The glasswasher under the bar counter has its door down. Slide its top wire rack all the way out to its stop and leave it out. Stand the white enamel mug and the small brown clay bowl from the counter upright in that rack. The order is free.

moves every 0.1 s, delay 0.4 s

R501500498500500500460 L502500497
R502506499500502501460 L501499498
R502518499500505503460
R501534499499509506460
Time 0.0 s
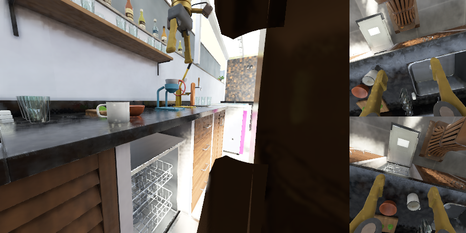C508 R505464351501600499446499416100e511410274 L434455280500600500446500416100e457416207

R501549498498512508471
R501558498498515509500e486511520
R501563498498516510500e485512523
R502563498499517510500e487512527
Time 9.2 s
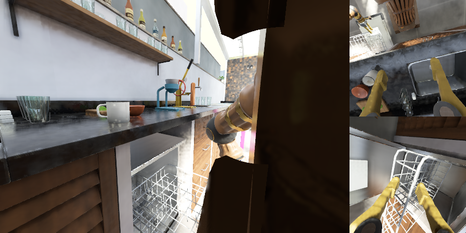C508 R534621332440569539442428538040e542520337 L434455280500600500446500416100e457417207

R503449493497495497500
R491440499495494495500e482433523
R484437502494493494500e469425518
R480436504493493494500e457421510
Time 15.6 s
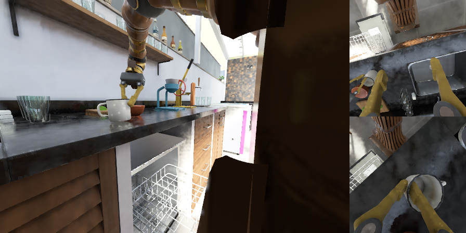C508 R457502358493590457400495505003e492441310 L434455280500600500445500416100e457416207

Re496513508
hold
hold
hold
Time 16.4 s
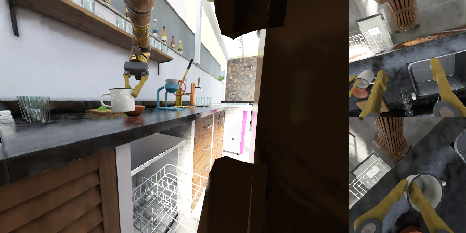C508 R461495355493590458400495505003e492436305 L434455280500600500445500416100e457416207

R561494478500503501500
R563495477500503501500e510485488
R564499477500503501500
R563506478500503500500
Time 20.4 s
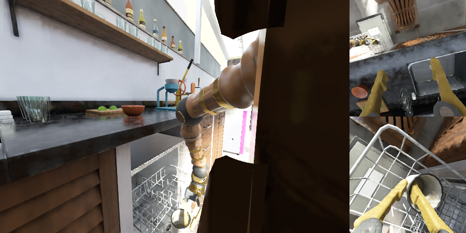C508 R517623347474589463406485531003e517505338 L434455280500600500446500416100e457416207

hold
hold
R501498500500500501534
R501499500500500500500
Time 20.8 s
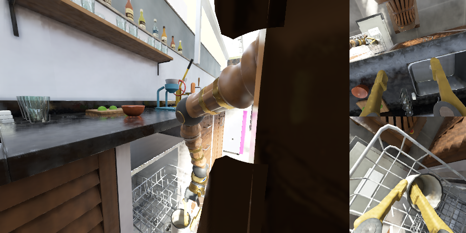C508 R517623347474589463406486531003e516505338 L434455280500600500446500416100e457416207

R501499499
hold
hold
R502492499
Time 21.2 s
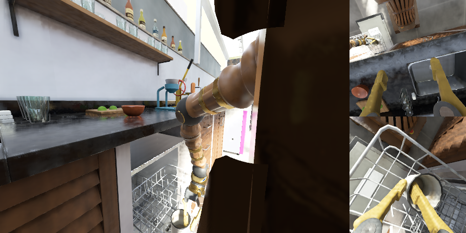C508 R516623347474589463406485530014e516505338 L434455280500600500446500416100e457416207

R503481499
R504464499501500500500
R504448499
R503437501502501500500e486445502
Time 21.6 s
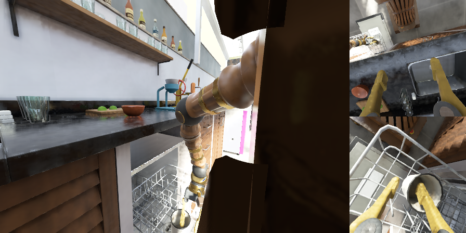C508 R516623347474589463406486530040e516505338 L434455280500600500446500416100e457416207

R502433503504501501500
R500432505506502501500
R499432507507502501500
R498432508508502501500e490440484
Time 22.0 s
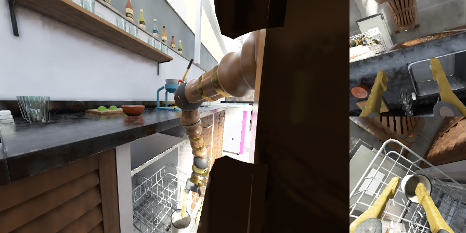C508 R517607347474590465406485531040e515488340 L434455280500600499446500416100e457417207

R497432508508502501500e488442478
R498431508508502501500e488445474
R498431509508502501500e488448470
R498431509508502501500e488452466
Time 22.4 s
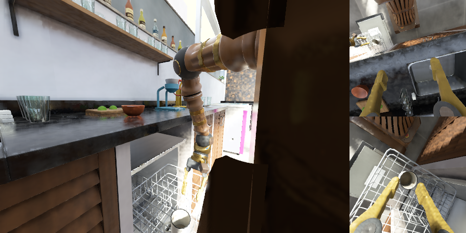C508 R517586349473592472407482532040e515469340 L434455280500600499446500416100e457417207

R498432509508502501500e487456463
R498432508508502501500e487460461
R498432509508503501500e487464459
R497431509508502501500e488468458
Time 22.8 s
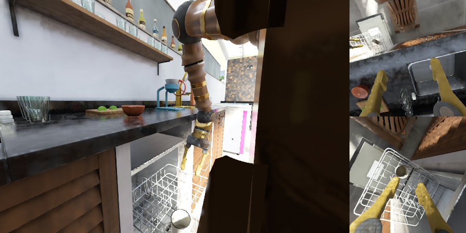C508 R516562352471594482408478532040e514446331 L434455280500600499446500416100e457417207

R497431510508502501500e488473457
R494432511508502501500e487479458
R489434515509503502500e485485461
R481438520510503502500
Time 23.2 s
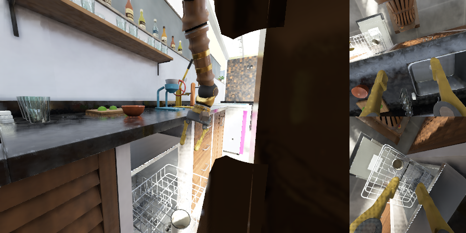C508 R515536356469595494409473532040e513425314 L434456280500600499446500416100e457417207

R473444526511503502500
R464453532511503501500
R457464536511503501500e473514495
R451476539510503502500e470521505
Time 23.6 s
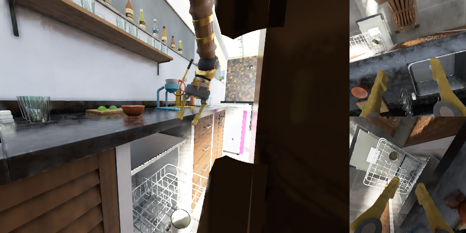C508 R512515360468595504411468532040e512418302 L434455280500600499446500416100e457417207

R448486540510502502500e470527513
R447494540510502502500e470531519
R447499540510502502500e471534522
R447501540509503502500e472537525
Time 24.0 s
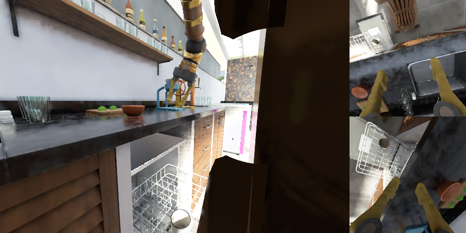C508 R499500372468593517412464531040e508416293 L434455280500600500445500416100e457417207

R447502540509503502500e474541527
R453502535508502502500e478540526
R463502527507502502500
R477501517 L502500497
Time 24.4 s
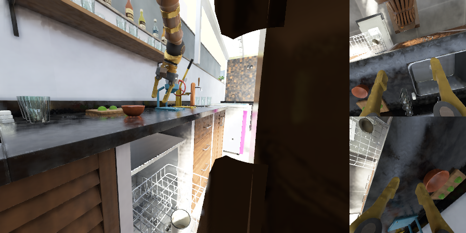C508 R480498386467590528414459529040e500423296 L434455280500600500445500416100e457416207

R489500508
hold
hold
hold
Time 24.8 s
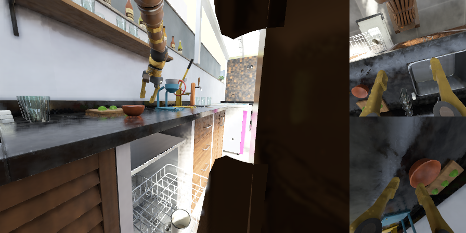C508 R464499398467587536415456528040e494432302 L434455280500600500446500416100e457416207

hold
hold
hold
R503499499
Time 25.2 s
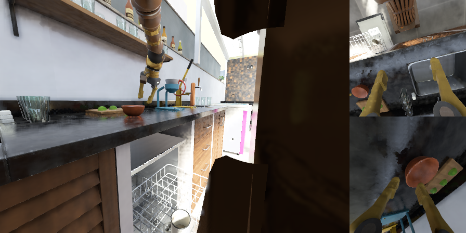C508 R462499400466586538415455528040e493434303 L434455280500600500446500416100e457416207

hold
hold
hold
R501501499
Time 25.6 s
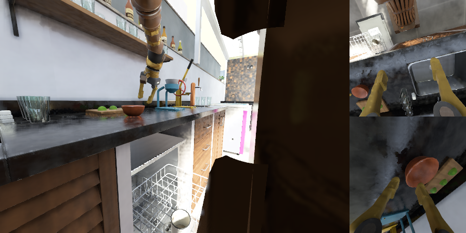C508 R462499400466586538415455528040e493434303 L434455280500600500446500416100e457416207

R498508500
R495516502
R491523503
R490526504
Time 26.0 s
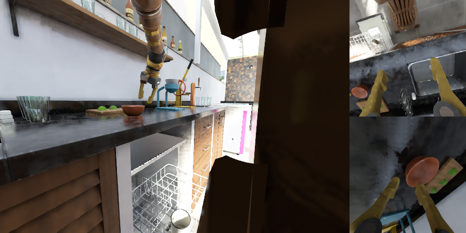C508 R463499400466586538415455528040e493434303 L434455280500600500446500416100e457416207

R490524503501500500500
R492521502
R495512501
hold
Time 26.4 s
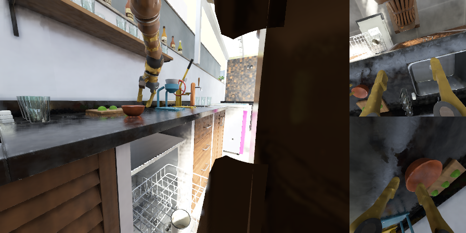C508 R460505401466586538415455528040e492436305 L434455280500600500445500416100e457416207

hold
R502499498500500500460
hold
hold
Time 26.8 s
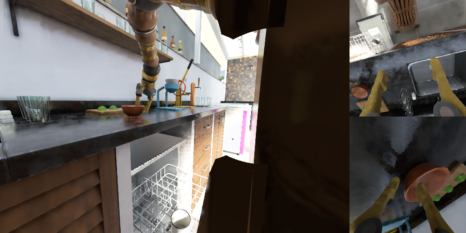C508 R457512402466586538415455528040e490441308 L434455280500600500446500416100e457416207

hold
hold
hold
R502497498
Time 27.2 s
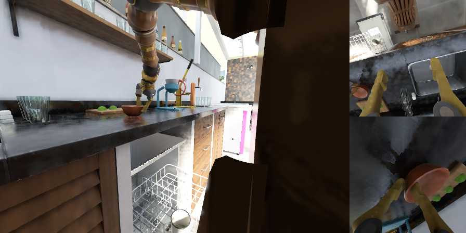C508 R457512402467586538415455528007e490441308 L434455280500600500446500416100e457416207

R502491498
R503484498e496511505
R508475495e498504501
R513471491e500498498
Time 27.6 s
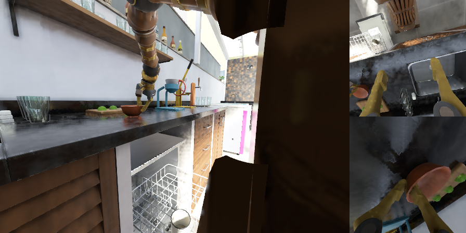C508 R457512402467586538415455528007e490441308 L434455280500600500446500416100e457416207

R516474489e501497497
R515481490
R511490493500500501500
hold
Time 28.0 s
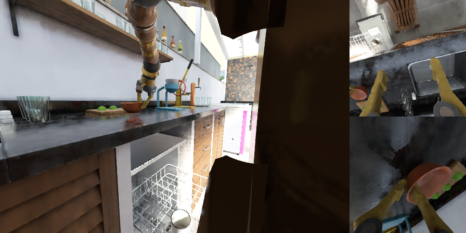C508 R458506402467586538415455528007e490440306 L434455280500600499446500416100e457416207

hold
hold
R513497495500501500500
R527497491500502500500
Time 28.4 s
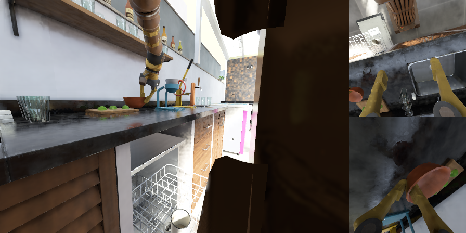C508 R462501399466586538415455528007e492435303 L434455280500600500446500416100e457416207

R544495485500504501500
R556495481500505501500e509486494
R564495479500505501500e511485493
R566495479500506500500
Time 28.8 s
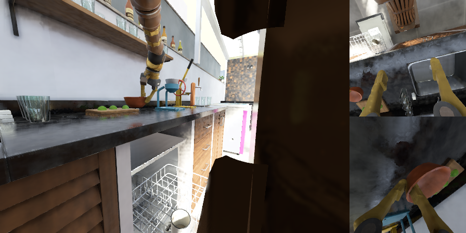C508 R464500398467586538415455528007e492434302 L434455280500600499446500416100e457416207

R567495478500506500500
R567495478499506500500
R568495478499506500500e518487500
R568496479499506500500e517489501
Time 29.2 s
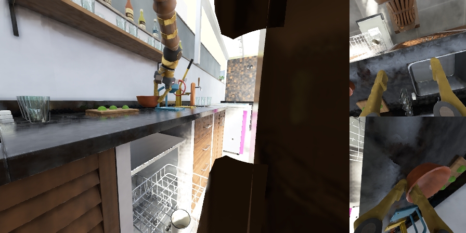C508 R483499392468586540417454532007e498425298 L434455280500600499446500416100e457416207

R567500480500506500500e518491504
R566506481500507500500e520493508
R564517485500507501500e522497516
R559529489499508501500e523503526
